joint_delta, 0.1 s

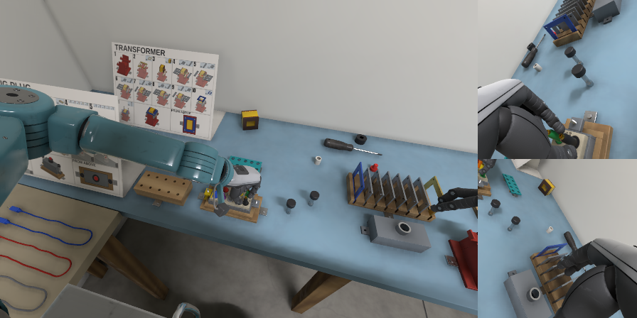R joints 60 93 -64 129 79 -46 10, 384 -335 194, 0 -1 -100, 87 50 0, 96, tips 15 -12 123, 21 106 124, 4 106 125. L joints 84 41 -109 116 38 -45 57, 429 86 72, 0 0 -100, -76 65 0, 9, tips 15 -29 124, 15 -64 126, 7 -43 74. Torso joints 382. Base. Head 15 48. Camera 121 21 577, 65 17 -74, 26 -97 0

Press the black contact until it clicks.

R500500501501500499501500 L529519491536513489507501t500500500i499500500m499500499 B500500500
